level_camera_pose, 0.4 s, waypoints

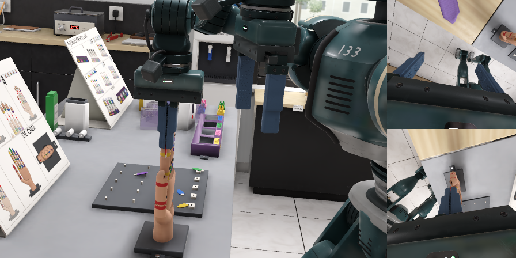R -27 291 976, 0 100 1, -100 0 8, 1. L 94 181 765, 0 100 0, -19 0 98, 110. Base. Camera 512, 2 27 96, 100 -7 0
R493573494500600501400500508001 L523545441500600500481500598110 B500500500

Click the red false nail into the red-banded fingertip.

R493575494500600501400500508000
